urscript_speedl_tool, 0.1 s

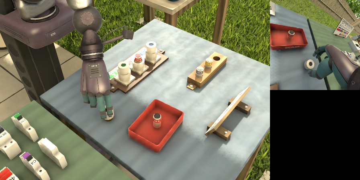R -111 599 543, 0 100 0, 15 0 -99, 50, tips 15 14 124, 24 79 125, 7 79 125, -10 40 66, -21 39 59. Camera 659, -3 71 71, 100 5 0

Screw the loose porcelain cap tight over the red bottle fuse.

speedl(in_tool([0.008, -0.006, 0.030, 0.00, 0.00, 0.00]), a=5)
rq_move(137)
set_thumb([0.000, 0.060, 0.000])
set_index([0.000, -0.023, 0.000])
set_middle([0.000, -0.021, 0.000])
set_ring([0.001, 0.007, -0.010])
set_little([0.000, 0.000, 0.000])
